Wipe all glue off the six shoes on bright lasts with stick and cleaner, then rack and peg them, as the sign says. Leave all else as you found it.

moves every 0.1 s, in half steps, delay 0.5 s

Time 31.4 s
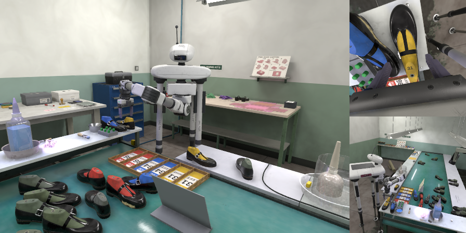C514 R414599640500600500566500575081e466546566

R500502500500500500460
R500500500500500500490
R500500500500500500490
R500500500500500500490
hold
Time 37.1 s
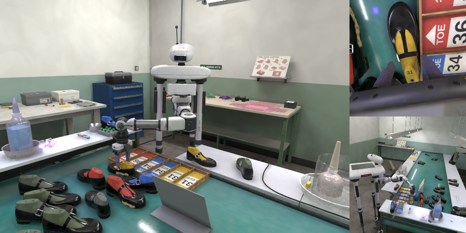C514 R430638535499600500553500585065e521581545

R418512435498510499500
R442510450497508501500
R470506472
R490502488
hold
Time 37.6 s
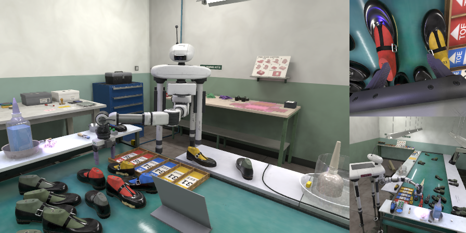C514 R411629520500600501560499580088e497575547

hold
R498520499
R498540499500502500500
R500560500
R500564500
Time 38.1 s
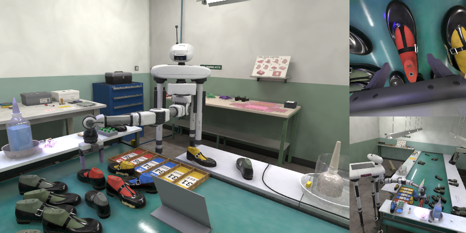C514 R398631509500600501565499576088e477576553

R500556500
R498540499498500499460
R500522500498500499460
R500512500500500500460
hold
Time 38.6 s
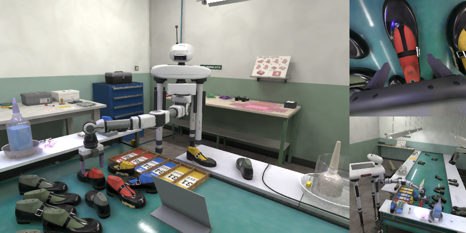C514 R397640509500600500566500575088e476579553

R500502500500500500460
R498500499499500502460
R498500499499500502490
R498500499500500500490
R498500499500500500490
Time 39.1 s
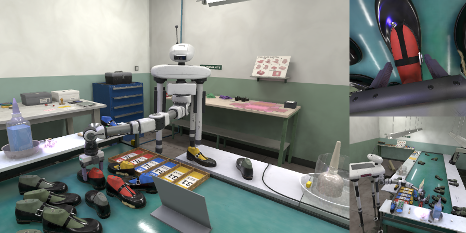C514 R397648509500600500566500575069e476584553

hold
hold
R498490499
R498476499
R500450500
